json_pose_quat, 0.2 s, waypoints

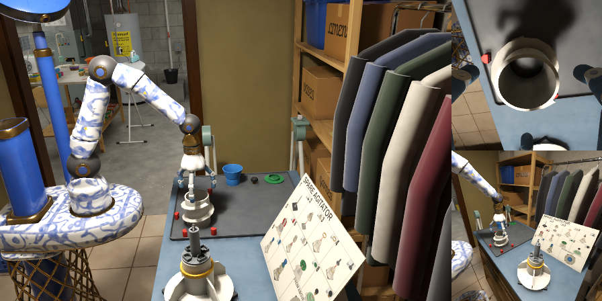R 441 12 149, 1 -1 -100, 79 -61 1, 123, tips 0 -70 147, 60 34 147, -60 35 147. Base. Camera 535 -1167 803, 2 92 -39, 100 -4 -4
{"arm": {"position": [0.441, 0.012, 0.149], "rotation": [0.005, 0.896, 0.443, 0.001], "gripper": 0.123, "thumb": [0.000, -0.070, 0.147], "index": [0.060, 0.034, 0.147], "middle": [-0.060, 0.035, 0.147]}, "base": [0.000, 0.000, 0.000]}

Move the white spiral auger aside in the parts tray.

{"arm": {"position": [0.441, 0.016, 0.147], "rotation": [0.003, 0.895, 0.445, 0.004]}}
